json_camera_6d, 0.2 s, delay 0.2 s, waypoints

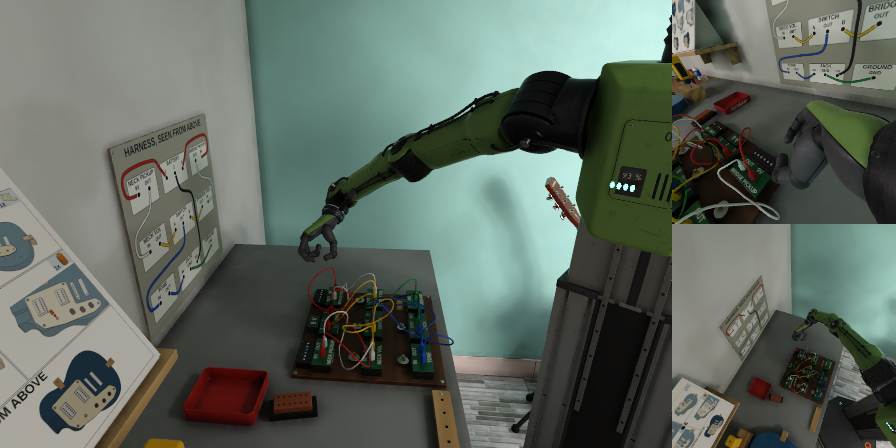R -41 102 1126, 18 93 -32, -97 10 -23, 9, tips 18 29 106, 18 64 108, 6 43 74, -10 40 66. Base. Camera 1412, -2 -92 -38
{"arm": {"position": [-0.041, 0.102, 1.126], "rotation": [0.183, -0.349, -0.919, -0.967, 0.103, -0.232], "gripper": 0.009, "thumb": [0.018, 0.029, 0.106], "index": [0.018, 0.064, 0.108], "middle": [0.006, 0.043, 0.074], "ring": [-0.010, 0.040, 0.066]}, "base": [0.000, 0.000, 0.000]}

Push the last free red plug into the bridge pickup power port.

{"arm": {"position": [-0.075, 0.056, 1.129], "rotation": [0.188, -0.313, -0.931, -0.969, 0.095, -0.228], "gripper": 0.010, "thumb": [0.018, 0.029, 0.106], "index": [0.018, 0.064, 0.108], "middle": [0.006, 0.043, 0.073], "ring": [-0.010, 0.040, 0.065]}, "base": [0.000, 0.000, 0.000]}
